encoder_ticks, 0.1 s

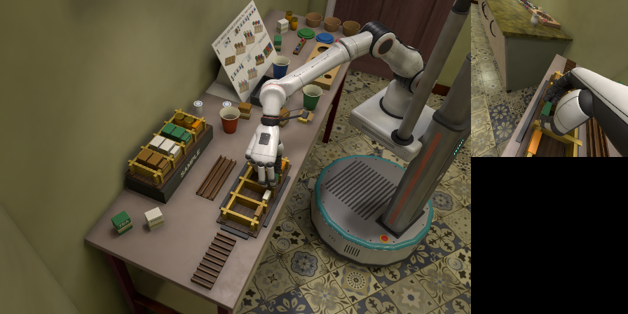R joints -76 43 67 24 62 -71, 95 742 79, -20 -9 -98, -42 91 0, 35, tips 21 37 176, 34 94 178, 9 94 178, -14 61 79, -31 59 72. Torso joints 461. Base. Camera -486 1440 1188, 50 -44 -75, -65 -76 1
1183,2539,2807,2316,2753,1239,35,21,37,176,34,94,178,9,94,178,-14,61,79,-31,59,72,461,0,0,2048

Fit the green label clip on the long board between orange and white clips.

1183,2539,2806,2315,2753,1239,35,20,37,176,34,95,178,10,95,178,-14,61,79,-30,59,72,461,0,0,2048
